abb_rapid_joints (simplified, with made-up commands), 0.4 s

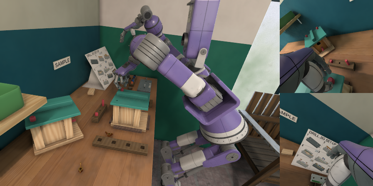R joints 151 54 -69 90 -103 109 -135, 527 -303 366, 0 0 -100, 97 -26 0, 96, tips 15 -12 123, 21 106 124, 4 106 125, -13 107 122. L joints 159 19 -104 109 93 -100 128, 480 45 183, -2 -3 -100, -71 -70 4, 19, tips 14 -29 124, 24 -61 125, 7 -63 124, -11 -42 57. Torso joints 311. Base. Camera 325 761 516, 6 -89 -45, -99 -13 11
T_ROB_R: MoveAbsJ [151.3,53.7,-68.7,90.4,-102.9,109.3,-135.0], v10, fine, tool0;
T_ROB_R: g_MoveTo 96.0;
T_ROB_R: Set_thumb [14.9,-12.1,123.1];
T_ROB_R: Set_index [21.1,105.7,124.2];
T_ROB_R: Set_middle [3.9,106.3,125.3];
T_ROB_R: Set_ring [-12.5,106.7,121.6];
T_ROB_L: MoveAbsJ [158.9,19.2,-104.3,109.4,93.3,-100.0,128.0], v10, fine, tool0;
T_ROB_L: g_MoveTo 18.7;
T_ROB_L: Set_thumb [14.4,-28.6,123.9];
T_ROB_L: Set_index [24.3,-61.3,125.3];
T_ROB_L: Set_middle [6.8,-63.2,124.4];
T_ROB_L: Set_ring [-10.7,-42.4,56.5];
Set_torso [310.7];
Set_base [0.0,0.0,0.0];

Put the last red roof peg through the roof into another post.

T_ROB_R: MoveAbsJ [151.2,53.8,-68.7,90.5,-102.9,109.2,-134.9], v10, fine, tool0;
T_ROB_R: Set_thumb [14.9,-12.0,123.1];
T_ROB_L: MoveAbsJ [159.0,24.6,-106.5,105.1,89.0,-99.4,118.0], v150, fine, tool0;
T_ROB_L: g_MoveTo 27.4;
T_ROB_L: Set_thumb [15.4,-25.6,123.9];
T_ROB_L: Set_index [23.4,-68.0,125.4];
T_ROB_L: Set_middle [6.8,-67.7,124.6];
T_ROB_L: Set_ring [-9.9,-40.6,65.6];
